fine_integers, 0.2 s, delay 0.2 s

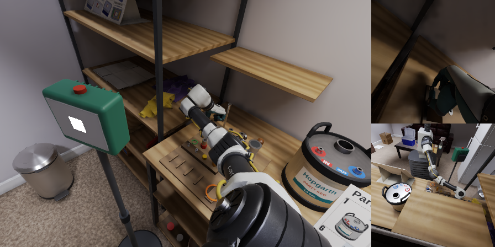R 317 -755 22, -12 0 -99, -44 -90 5, 2, tips 18 34 106, 19 59 108, 6 44 69, -10 41 61, -21 40 55. Base. Head -56 38. Camera 82 -78 609, 38 -65 -65, -83 -56 7
31703,-75541,2178,30333,-7033,-1770,234,1803,3376,10591,1855,5855,10786,621,4364,6860,-978,4116,6097,-2144,4025,5527,0,0,0,-9786,6627

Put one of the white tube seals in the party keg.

30729,-76213,6592,30249,-5892,-2603,20,1824,3519,10526,1861,5714,10685,613,4367,6872,-986,4129,6099,-2063,3954,5578,4,-6,1,-9779,6627
